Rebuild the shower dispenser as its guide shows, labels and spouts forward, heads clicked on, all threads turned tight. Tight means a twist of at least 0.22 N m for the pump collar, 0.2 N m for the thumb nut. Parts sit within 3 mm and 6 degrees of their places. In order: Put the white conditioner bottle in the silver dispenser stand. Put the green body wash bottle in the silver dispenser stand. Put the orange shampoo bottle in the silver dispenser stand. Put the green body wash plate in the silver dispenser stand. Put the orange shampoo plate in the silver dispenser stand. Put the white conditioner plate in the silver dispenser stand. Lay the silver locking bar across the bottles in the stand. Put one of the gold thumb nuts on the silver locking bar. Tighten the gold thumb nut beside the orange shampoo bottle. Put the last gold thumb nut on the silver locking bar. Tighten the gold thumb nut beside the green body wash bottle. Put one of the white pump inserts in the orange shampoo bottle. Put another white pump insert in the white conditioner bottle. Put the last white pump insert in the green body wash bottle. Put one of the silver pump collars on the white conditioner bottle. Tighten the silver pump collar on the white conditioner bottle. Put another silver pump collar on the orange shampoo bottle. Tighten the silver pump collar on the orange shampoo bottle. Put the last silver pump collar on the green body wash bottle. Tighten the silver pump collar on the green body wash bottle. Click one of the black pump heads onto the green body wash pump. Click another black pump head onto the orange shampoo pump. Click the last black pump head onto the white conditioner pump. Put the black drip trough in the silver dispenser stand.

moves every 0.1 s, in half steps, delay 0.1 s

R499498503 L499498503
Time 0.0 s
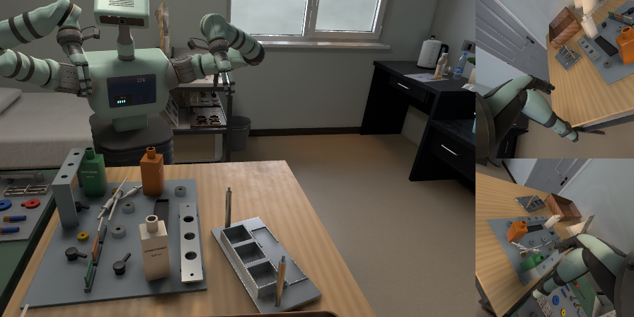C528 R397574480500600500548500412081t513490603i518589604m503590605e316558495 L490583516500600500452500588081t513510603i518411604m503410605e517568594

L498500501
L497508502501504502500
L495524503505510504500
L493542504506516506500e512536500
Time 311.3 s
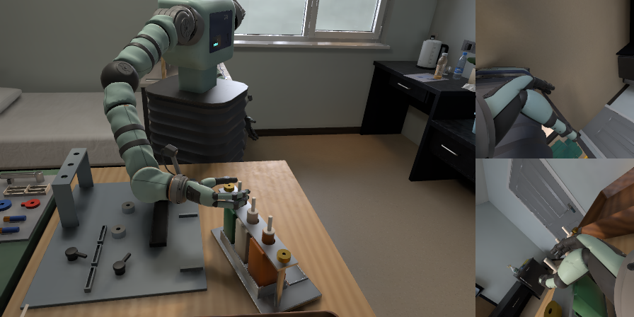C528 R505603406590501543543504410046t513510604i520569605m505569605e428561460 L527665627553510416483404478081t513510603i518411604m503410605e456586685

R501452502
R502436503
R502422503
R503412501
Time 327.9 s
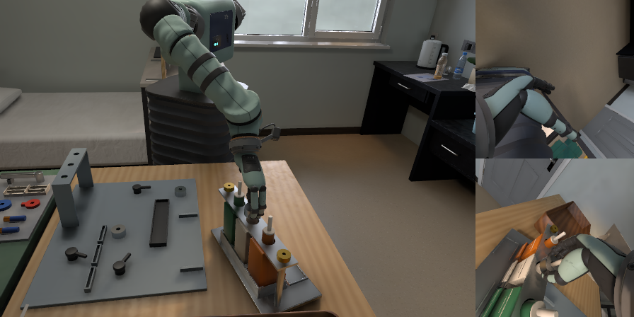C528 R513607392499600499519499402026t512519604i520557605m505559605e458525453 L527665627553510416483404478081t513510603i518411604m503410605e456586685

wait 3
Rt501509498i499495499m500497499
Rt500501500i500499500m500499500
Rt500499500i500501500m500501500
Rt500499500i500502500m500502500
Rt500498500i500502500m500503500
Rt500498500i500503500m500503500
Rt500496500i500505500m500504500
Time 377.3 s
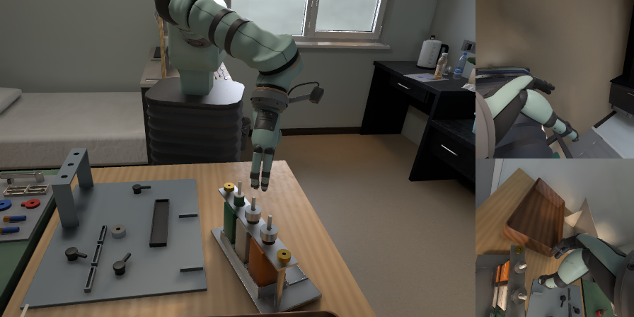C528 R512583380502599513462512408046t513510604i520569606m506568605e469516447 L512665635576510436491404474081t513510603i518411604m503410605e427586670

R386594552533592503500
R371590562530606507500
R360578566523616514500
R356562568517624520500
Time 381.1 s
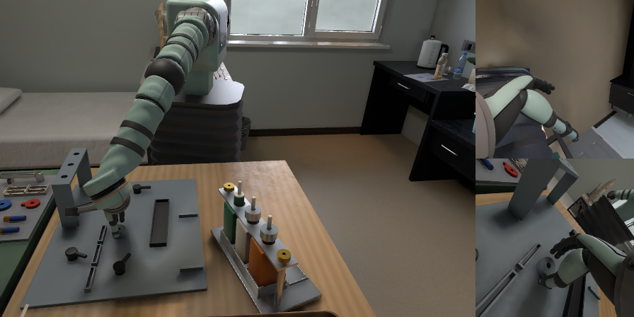C528 R433641412500600501480499598046t513510604i520569606m506568605e460557446 L512665635576510436490404474081t513510603i518411604m503410605e428586670

R502508503
hold
hold
Rt500503500i500497500m500497500
Rt500505500i500495500m500495500
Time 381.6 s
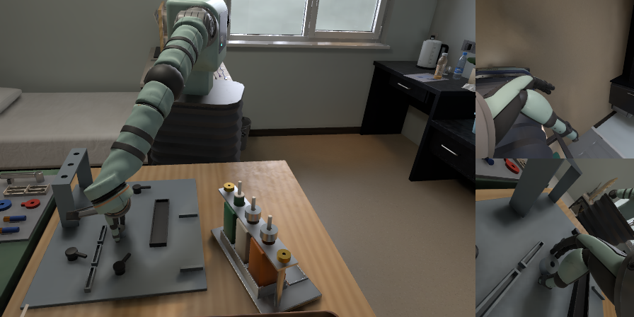C528 R433642412500600500480500598046t513510604i520568606m506568605e460559447 L512665635576510436490404474081t513510603i518411604m503410605e428586670

Rt500505500m500495500
Rt500505500i500495500m500495500
Rt500504500i500494500m500495500
Rt500504500i500494500m500495500
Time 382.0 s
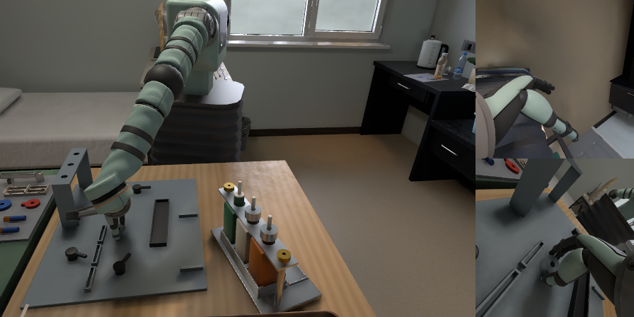C528 R433642412500600500480500598034t513516604i520562606m506562605e460559447 L512665635576510436490404474081t513510603i518411604m503410605e428586670

Rt500504500i500494500m500495500
Rt500501500i499494500m500495500
Rt500503499i499497499m500498499
Rt501512498i499495498m499496498
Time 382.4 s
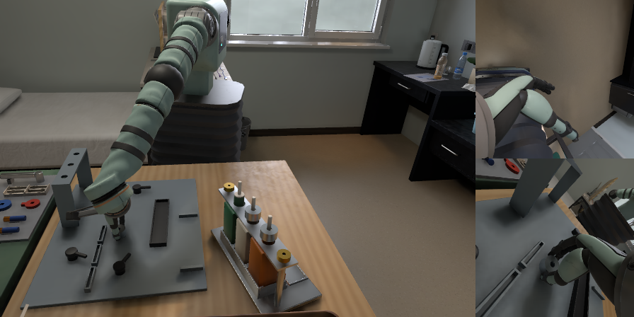C528 R433642412500600500480500598030t513515605i520557606m506558606e460559447 L512665635576510436490404474081t513510603i518411604m503410605e428586670

Rt502520495i499493497m499494497
Rt502521495i499492498m499492497
R501494502i499490498m500491497
R503484501t501516496i499492498m500492497
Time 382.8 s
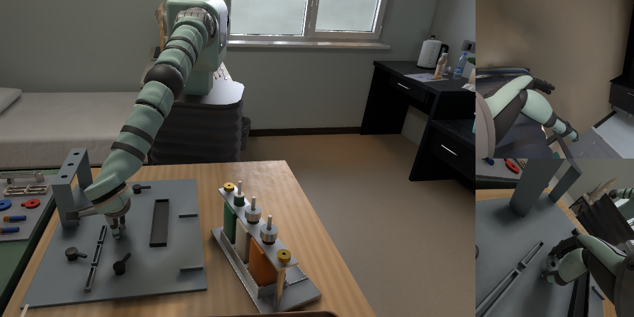C528 R433642412500600500480500598027t513519604i520558605m505558605e460559447 L512665635576510436490404474081t513510603i518411604m503410605e428586670

R503472501t501513497i499493498m500494498
R506454501500496500500
R509438504500494500500
R514420503500490500500
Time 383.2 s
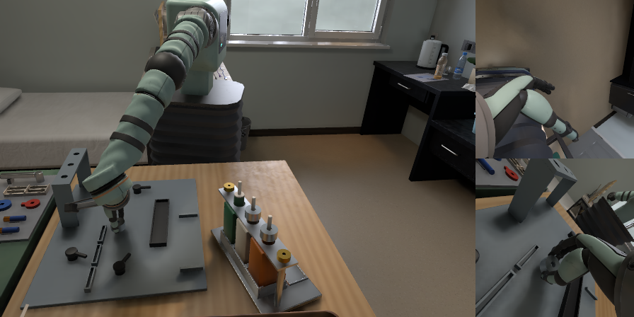C528 R433633412500600500478500597027t513518604i520557605m505558605e462547444 L512665635576510436490404474081t513510603i518411604m503410605e428586670

R515408502501486502500t501515497i499492499m500493498
R517398501501484502500t501517496i499491498m500492498
R518394503502484499500t501519495i499490498m500491497
R523394502502482499500
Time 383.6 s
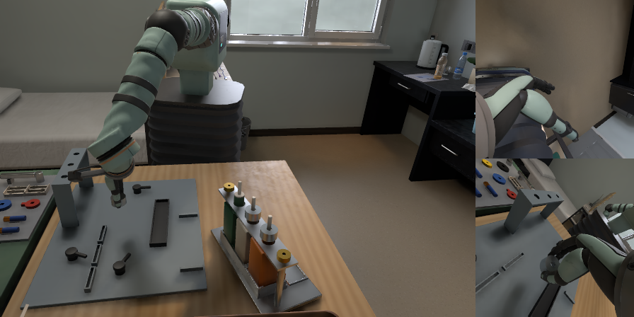C528 R437612412500600500467500594027t512518604i520557605m505558605e463524445 L512665635576510436491404474081t513510603i518411604m503410605e427586670

R532398499501480502500
R554416497501478502500
R580438495502476499500
R598466495502476499500
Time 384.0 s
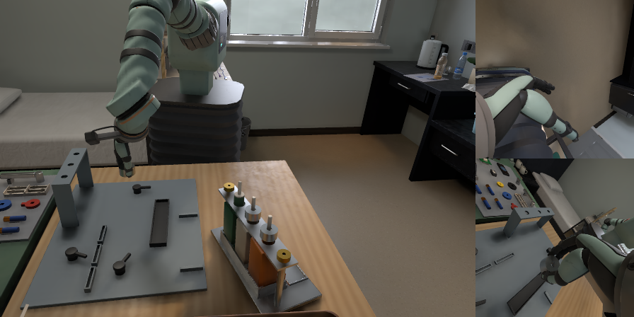C528 R448595411500600500451500587027t512518604i521557606m506558605e459509450 L512665636576509436490404474081t513510603i518411604m503410605e428586670

R606488493501476502500
R609496493500476500500
R609498493500476500500
R607498494500478500500
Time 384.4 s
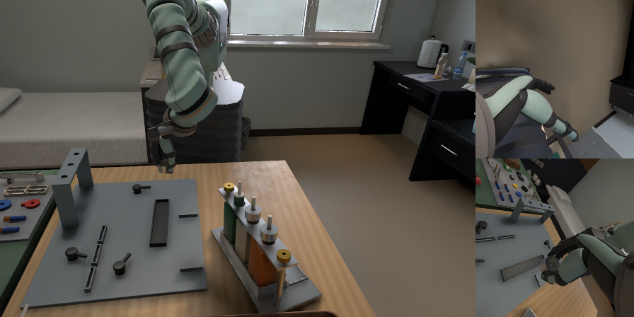C528 R471593409499600500435499576027t512518604i521557606m506558605e463512449 L512665635576510436491404474081t513510603i518411604m503410605e428586670

R606498495500478500500
R604498496499476498500
R601498496499478498500
R588498494500482500500
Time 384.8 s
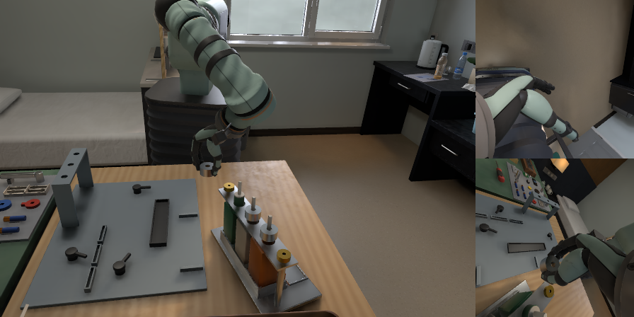C528 R493593408499600500423499564027t512518604i521557606m506558605e471521445 L512665635576510436491404474081t513510603i518411604m503410605e427586670

R573498497500484500500
R551500499499488498500t503519495
R529502501499494498500t503516496i498492497m499492497
R513502501500496500500t503513497i498493498m500493498
